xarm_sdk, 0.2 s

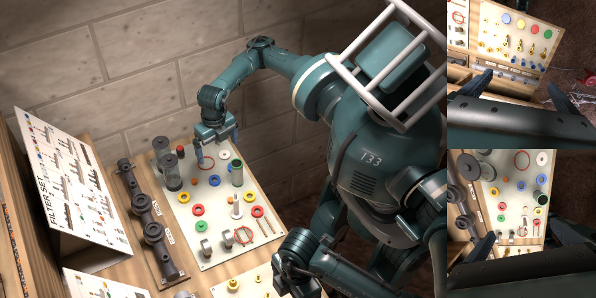R 300 -353 245, 1 6 -100, -99 -12 -2, 110. L 406 199 413, 0 0 -100, 0 100 0, 110. Base. Camera 721 586 1530, -27 -57 -78, -88 48 -5
right.set_servo_cartesian([300.2, -353.1, 244.7, -179.1, 3.4, -83.1])
right.set_gripper_position(850)
left.set_servo_cartesian([406.0, 198.9, 413.0, -180.0, 0.0, -180.0])
left.set_gripper_position(850)
base.move(0.0, 0.0, 0.0)

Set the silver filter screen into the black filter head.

right.set_servo_cartesian([294.7, -362.9, 244.3, -179.8, 1.5, -91.0])
left.set_servo_cartesian([406.1, 198.9, 413.3, -180.0, 0.0, -180.0])
base.move(-0.2, 0.2, 0.0)
